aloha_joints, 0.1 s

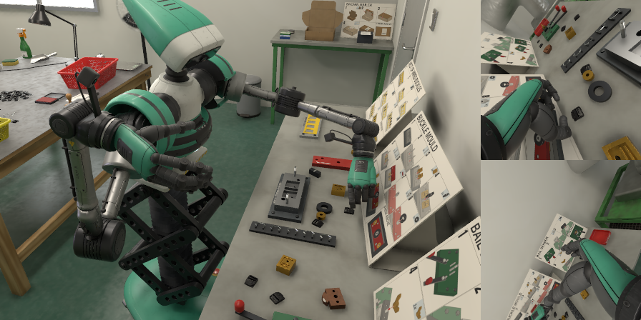R joints 24 51 62 125 80 -101 98, 367 -436 409, 71 69 -14, 64 -71 -31, 96, tips 15 -12 123, 21 106 124, 4 106 125, -12 107 122, -28 104 102. L joints 82 20 -67 61 93 -70 -55, 619 21 44, 10 2 -99, -6 100 1, 20, tips 17 -23 106, 17 -72 108, 6 -44 74, -10 -40 66, -21 -39 60. Torso joints 221. Base. Camera 666 -941 731, -34 79 -51, 92 39 -1
[1.425, 0.348, -1.167, 1.063, 1.625, -1.214, -0.964, 0.21, 0.017, -0.023, 0.106, 0.017, -0.072, 0.108, 0.006, -0.044, 0.074, -0.010, -0.040, 0.066, -0.021, -0.039, 0.060, 0.421, 0.882, 1.090, 2.189, 1.401, -1.758, 1.710, 1.00, 0.015, -0.012, 0.123, 0.021, 0.106, 0.124, 0.004, 0.106, 0.125, -0.012, 0.107, 0.122, -0.028, 0.104, 0.102, 0.221, 0.000, 0.000, 0.000]

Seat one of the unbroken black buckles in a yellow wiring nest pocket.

[1.415, 0.351, -1.168, 1.066, 1.621, -1.206, -0.967, 0.21, 0.017, -0.022, 0.107, 0.018, -0.071, 0.108, 0.006, -0.043, 0.074, -0.010, -0.040, 0.066, -0.021, -0.039, 0.059, 0.421, 0.882, 1.089, 2.190, 1.401, -1.757, 1.710, 1.00, 0.015, -0.012, 0.123, 0.021, 0.106, 0.124, 0.004, 0.106, 0.125, -0.013, 0.107, 0.122, -0.028, 0.104, 0.102, 0.221, 0.000, 0.000, 0.000]
